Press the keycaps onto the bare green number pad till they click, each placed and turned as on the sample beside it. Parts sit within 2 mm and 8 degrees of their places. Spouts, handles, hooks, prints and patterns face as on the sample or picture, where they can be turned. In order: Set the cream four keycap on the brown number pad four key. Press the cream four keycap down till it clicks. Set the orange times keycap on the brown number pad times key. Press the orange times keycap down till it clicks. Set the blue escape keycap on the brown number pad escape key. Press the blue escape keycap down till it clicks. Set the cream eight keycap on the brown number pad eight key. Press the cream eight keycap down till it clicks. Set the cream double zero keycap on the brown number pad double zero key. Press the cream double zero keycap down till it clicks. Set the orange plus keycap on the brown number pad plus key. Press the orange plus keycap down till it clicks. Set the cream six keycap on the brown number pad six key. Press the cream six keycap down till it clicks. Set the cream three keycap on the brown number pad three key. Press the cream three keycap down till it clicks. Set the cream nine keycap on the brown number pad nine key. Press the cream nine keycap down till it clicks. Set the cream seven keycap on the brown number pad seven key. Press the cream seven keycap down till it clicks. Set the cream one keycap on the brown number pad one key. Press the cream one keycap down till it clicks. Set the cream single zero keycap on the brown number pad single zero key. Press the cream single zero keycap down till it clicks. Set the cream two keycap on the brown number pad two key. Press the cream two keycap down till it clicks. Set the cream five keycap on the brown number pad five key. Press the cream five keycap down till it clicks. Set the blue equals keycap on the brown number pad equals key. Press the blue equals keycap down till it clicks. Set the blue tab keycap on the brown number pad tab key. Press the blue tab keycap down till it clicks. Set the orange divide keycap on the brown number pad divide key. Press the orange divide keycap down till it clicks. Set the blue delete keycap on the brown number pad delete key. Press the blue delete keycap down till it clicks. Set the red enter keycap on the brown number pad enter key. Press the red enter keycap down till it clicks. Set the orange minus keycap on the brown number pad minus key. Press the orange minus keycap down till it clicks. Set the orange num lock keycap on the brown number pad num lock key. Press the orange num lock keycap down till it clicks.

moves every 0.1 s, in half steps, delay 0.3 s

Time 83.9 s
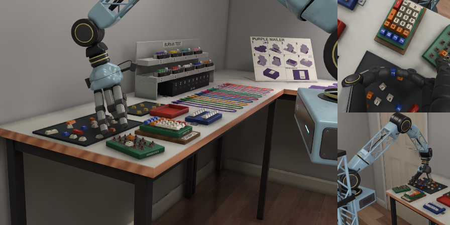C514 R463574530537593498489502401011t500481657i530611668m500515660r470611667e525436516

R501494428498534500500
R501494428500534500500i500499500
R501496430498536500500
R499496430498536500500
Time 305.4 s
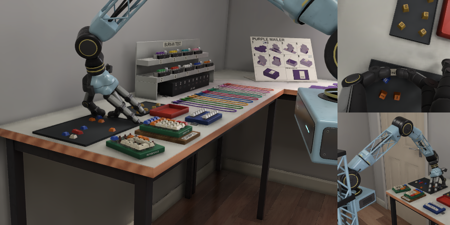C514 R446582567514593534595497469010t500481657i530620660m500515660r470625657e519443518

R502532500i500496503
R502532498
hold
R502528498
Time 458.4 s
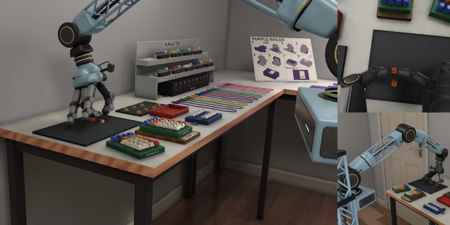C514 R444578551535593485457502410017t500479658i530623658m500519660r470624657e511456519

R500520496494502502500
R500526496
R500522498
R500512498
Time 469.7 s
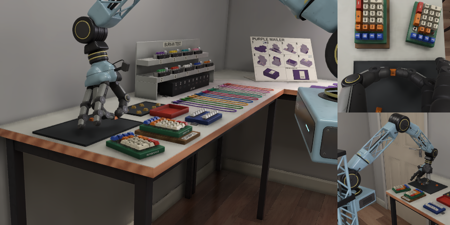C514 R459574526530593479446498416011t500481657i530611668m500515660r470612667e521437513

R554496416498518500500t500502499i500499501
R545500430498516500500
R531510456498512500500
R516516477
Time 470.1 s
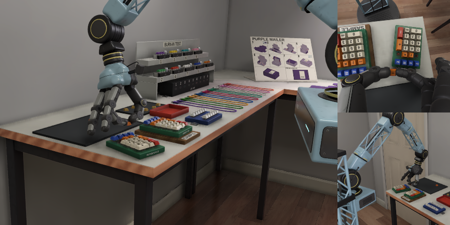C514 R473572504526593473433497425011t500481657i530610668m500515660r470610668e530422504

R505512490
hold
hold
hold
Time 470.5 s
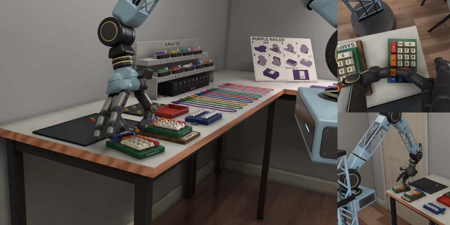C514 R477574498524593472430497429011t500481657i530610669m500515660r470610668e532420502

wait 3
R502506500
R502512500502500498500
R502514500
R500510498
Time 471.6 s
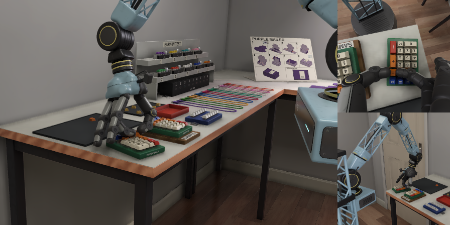C514 R477577498525593472430498429011t500481657i530610669m500515660r470610668e530422503

Rt500501500i500501499m500498499
hold
hold
R502496500t500502500
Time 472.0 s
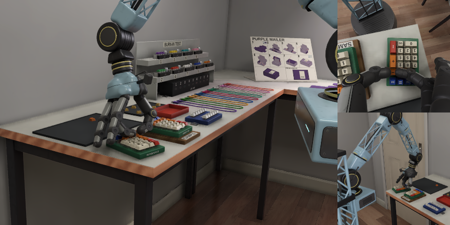C514 R477577498525593472430498429008t500481657i530610669m500513659r470610668e530422503

R502492500
R500488500
R498488502m500498500
R496490504m500498500
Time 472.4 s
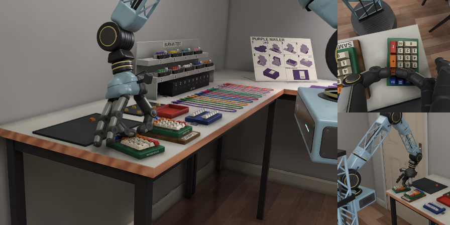C514 R477576498525593472430498429007t500483657i530611668m500513659r470610668e530422502

R496494504t500500501i500507495m500501501r500507495
Rt500503501i500514489m500498501r500514489
Rt500505501m500496501
Rt500505500
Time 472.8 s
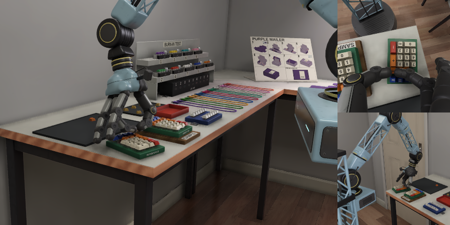C514 R477574498525593472430498429004t500483657i530612667m500511659r470612667e531421502

R502502498502500500500t500505500m500497500
R502504494504500498500t500500499m500499499
R501508492t500501499i500497503m500496498r500497503
R500512496t500501499i500495505r500493506
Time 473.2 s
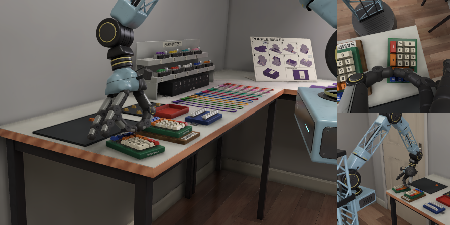C514 R477575498525593472430498429000t500488658i530624657m500508660r470624658e531421502

R502514500t500502499i500493506r500493506
R500512500i500494505r500495504
R500512500r500496503
R500516500t500503499i500496503m500494497r500496503
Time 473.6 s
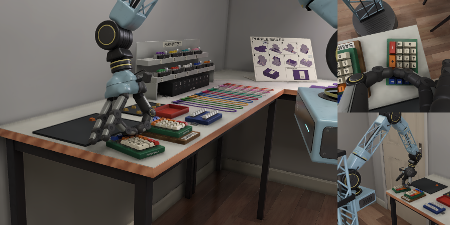C514 R477576497526593474430500429000t500487658i530621660m500507660r470620661e529421501

R502516500t500504499i500493505m500493497r500493505
R502514498i500492506r500492505
Ri500492505r500492505
Ri500494504r500492505
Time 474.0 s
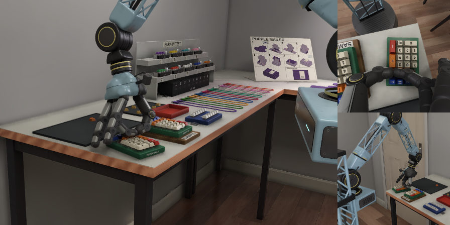C514 R477578498526593474430500429000t500489656i530615665m500507658r470614665e529422502

Ri500497502r500492505
R498498500500498498500t500502500i500502499m500496498r500498501
R496480504500494498500t500496501i500510493m500504500r500511493
R487472519500484498500t500491502i500511492m500511501r500520486
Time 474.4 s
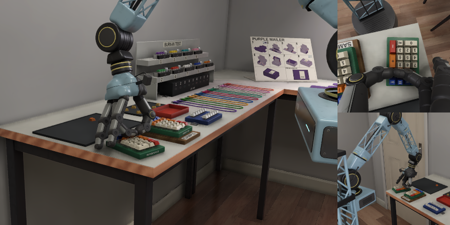C514 R477578498526593474430500429000t500489656i530606671m500507658r470604672e529422501

R476474534500472500500t500491502i500510492m500512501r500519486
R467488543500466500500t500493501i500510492
R465496545500464498500i500508493
R467500547500462498500r500502498
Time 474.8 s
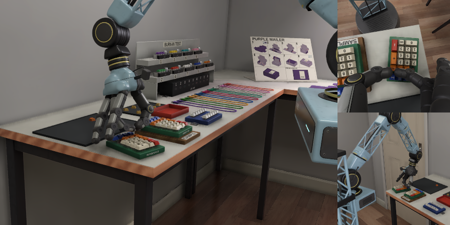C514 R475573501529593477438500422010t500482658i530617664m500515659r470619662e529422501

R467502547500462500500
R467504545500464500500i500504496
R467502545502464500500
R467502545502462500500
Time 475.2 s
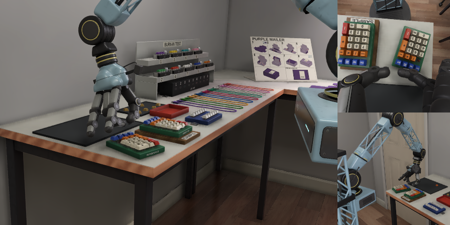C514 R468573510534593484457500410018t500479658i530621660m500520660r470624657e525426503

R467502545502462500500
R467502545502464500500
R467504545502464500500
R467502545502464502500
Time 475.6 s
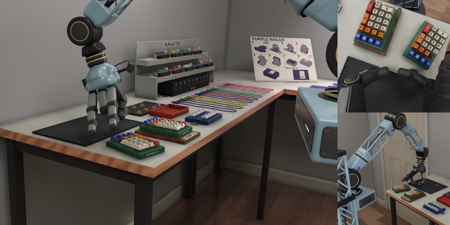C514 R461573520537593495486500401018t500478658i530622660m500520660r470624657e520433506

R467502545500464502500
R467502545500464500500
R467502545502462500500
R467502545502462502500
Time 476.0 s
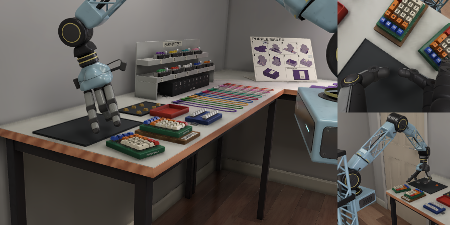C514 R454574530537593505512500401018t500478658i530622660m500520660r470624657e517438508

R467500545502464502500
R467502547502464502500
R465504545500462500500
R467502545500462500500
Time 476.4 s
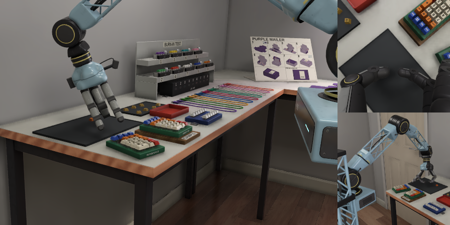C514 R448574538535593514534501406018t500478658i530622660m500520660r470624657e515441509

R467502547502464502500
R471504542502468502500
R473506536502472502500
R482512525500480502500
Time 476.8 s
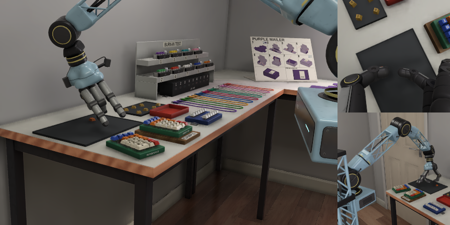C514 R441575548530593522558500419018t500478658i530622660m500520660r470624657e513445511

R489518513500486502500
R494514504
R498506500
R500500500
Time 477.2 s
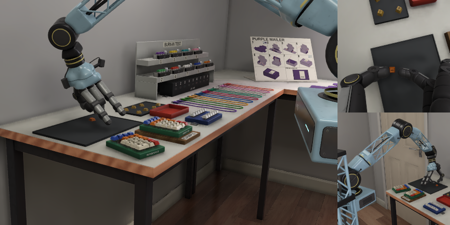C514 R436576554525593527571501430018t500478658i530622660m500520660r470624657e513448513

hold
hold
R500506500500500498500
R502512502498500496500
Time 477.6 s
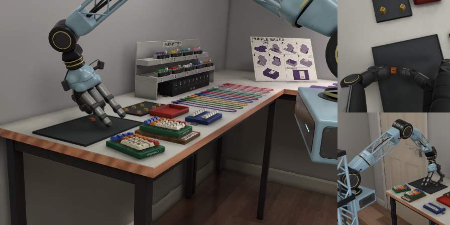C514 R436578555524593528573502431018t500478658i530622660m500520660r470624657e512449514

R502522502498500496500
R502526502498500496500
R502522500
R500514500
hold
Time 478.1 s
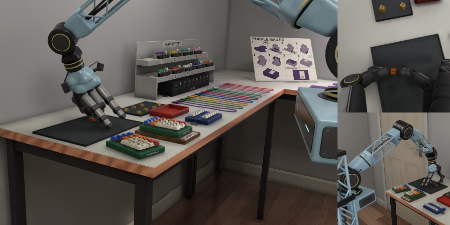C514 R436581555526593527573500431018t500478658i530622660m500520660r470624657e511452515

hold
R502506498502500502500t500501500i500503497m500499500
Rt500504500m500495500
hold
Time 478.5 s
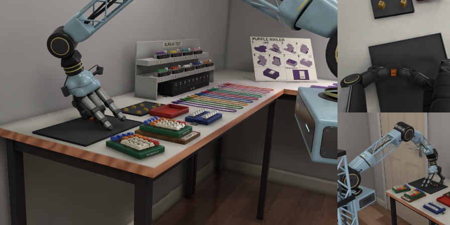C514 R436583555528593526573497431018t500478657i530622660m500520660r470626655e510454516

Rt500504501m500495500
Rt500503501m500495500
Rt500499500i500503497m500498499r500498502
Rt500499499i500501499m500497498r500494505
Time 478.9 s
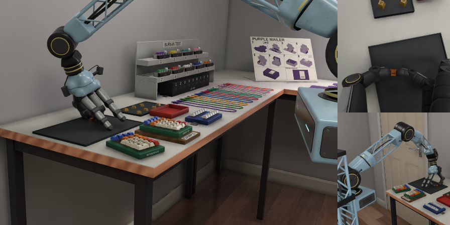C514 R436583555528593525573497431011t500482657i530621660m500516660r470626656e510454516

Ri500499501r500493506
Rt500502500i500499501m500497499r500493506
R500512500t500502500i500499501r500493506
R500518500
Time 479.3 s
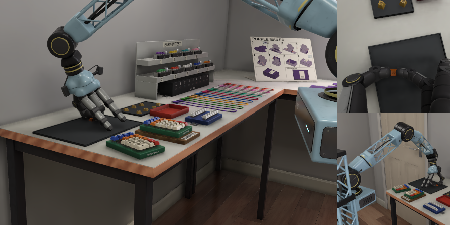C514 R436583555528593525573497431011t500481657i530619662m500515660r470625656e510454516

R500526500i500499501
R502530500
R502532498m500496499
R502530498
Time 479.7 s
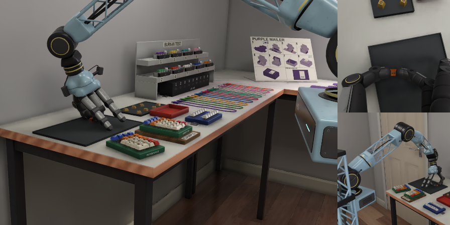C514 R436583555528593525573497431011t500481657i530618663m500515660r470625656e510454516

R502528498
R502524498
R502520498
R502518498
R502514498
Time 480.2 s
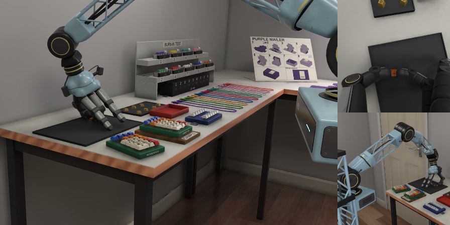C514 R436583555527593524573497431011t500482656i530618663m500516659r470626656e510454516

R502512498
R502508498
R500506500
R500504500
R500500500
R500496500
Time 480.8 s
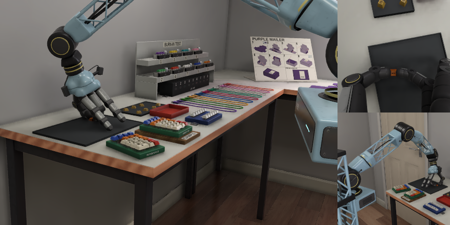C514 R436583555527593525573497431011t500481657i530618663m500515660r470625656e510454516

R500492500r500493506
R500486500
R500482500t500502499r500492506
R500482500r500492506
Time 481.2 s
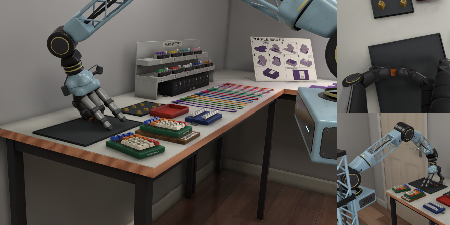C514 R436582555528593525573497432010t500481658i530618663m500515660r470624657e510453516

R500488500r500493505
R500494500
hold
hold
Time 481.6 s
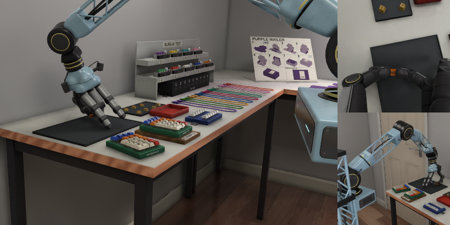C514 R436579555527593526573498431010t500481658i530618663m500515660r470615664e511451515

hold
R505490492500506500500
R510480479500514500500
R517480463500526502500
R524488450502534502500
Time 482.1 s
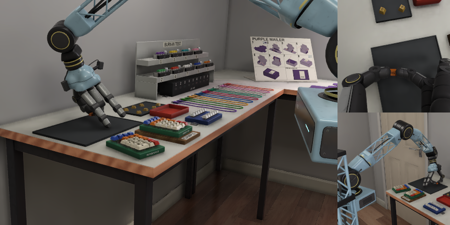C514 R436578555527593526573499431010t500481658i530618663m500515660r470611667e512450514

R528494444502538500500i500499501
R528496442500540500500
R526496442500540500500
R528498442500538498500
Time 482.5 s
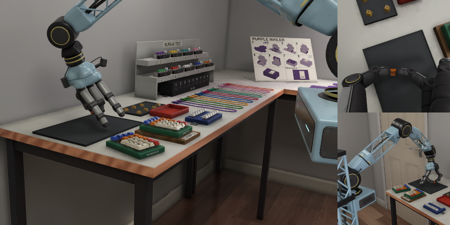C514 R440575547530593522558500419010t500481658i530618663m500515660r470611667e513445510

R526496442500538498500
R528496444500540500500t500503498r500499501
R528496444500540500500i500499501
R528496442500538500500m500497499r500498501
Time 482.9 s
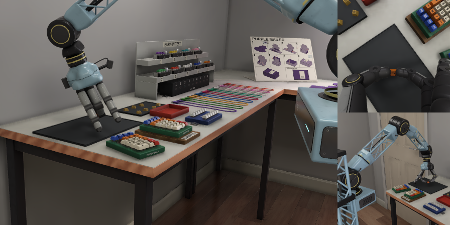C514 R445574536535593514536501407010t500481658i530617664m500515660r470611667e513442508

R526496442500538500500
R526496444500540500500
R528498444500540500500
R528498442500540500500
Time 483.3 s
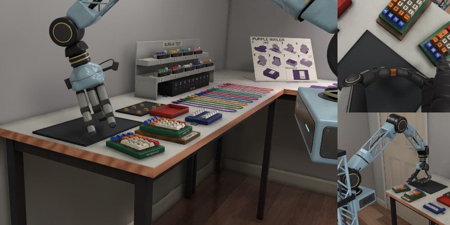C514 R451573524537593505509502400010t500481658i530616664m500515661r470610668e515438504

R528496442500538498500
R526494442500538498500
R526496442500538500500
R526498442500540500500
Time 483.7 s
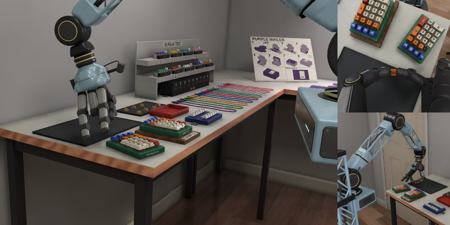C514 R456573512537593495481502402010t500481657i530616665m500515661r470609669e517433501

R526496444500540500500
R526498446500538498500
R524500450500534498500
R519504458500528500500
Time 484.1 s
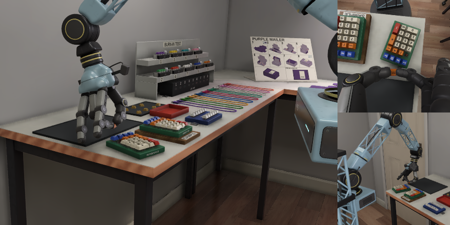C514 R462572498534593485451503413010t500481657i530616665m500515661r470609669e521426496

R512510473498520500500
R509514485498510500500
R504514494
R502506498500500500500
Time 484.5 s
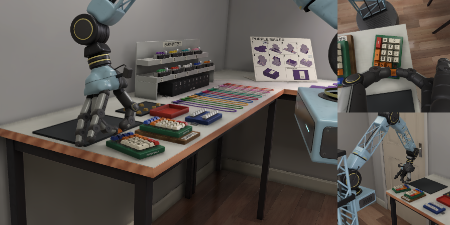C514 R467573489530593478433504426010t500481657i530616665m500515661r470609669e523423494

hold
hold
hold
Rt500502499i500501499r500501499
